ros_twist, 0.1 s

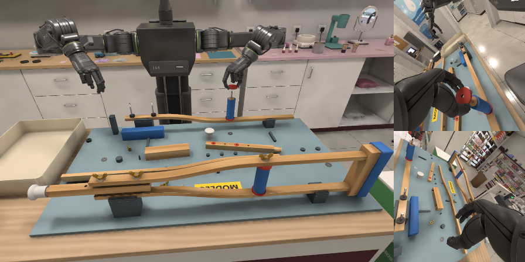R 474 -234 264, 0 0 -100, 71 71 0, 42, tips 13 12 105, 20 66 105, 6 67 105, -8 34 55, -18 33 50. L 381 266 214, 0 0 -100, -26 96 0, 32, tips 13 -17 104, 20 -61 105, 5 -62 105, -9 -35 47, -18 -35 43. Base. Camera 1205 67 551, -83 5 -55, 7 100 -1

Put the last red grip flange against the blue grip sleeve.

right_twist: {linear: {x: 0.000, y: 0.000, z: 0.000}, angular: {x: 0.00, y: 0.00, z: 0.00}}
right_gripper: {position: 0.042}
right_thumb: {thumb_x: 0.000, thumb_y: 0.000, thumb_z: 0.000}
right_index: {index_x: 0.000, index_y: 0.000, index_z: 0.000}
right_middle: {middle_x: 0.000, middle_y: 0.000, middle_z: 0.000}
right_ring: {ring_x: 0.000, ring_y: 0.000, ring_z: 0.000}
right_little: {little_x: 0.000, little_y: 0.000, little_z: 0.000}
left_twist: {linear: {x: 0.002, y: -0.009, z: -0.039}, angular: {x: 0.00, y: 0.00, z: 0.00}}
left_gripper: {position: 0.017}
left_thumb: {thumb_x: 0.000, thumb_y: 0.000, thumb_z: 0.000}
left_index: {index_x: 0.000, index_y: 0.000, index_z: 0.000}
left_middle: {middle_x: 0.000, middle_y: 0.000, middle_z: 0.000}
left_ring: {ring_x: 0.000, ring_y: 0.000, ring_z: 0.000}
left_little: {little_x: 0.000, little_y: 0.000, little_z: 0.000}
cmd_vel: {linear: {x: 0.000, y: 0.000}, angular: {z: 0.00}}
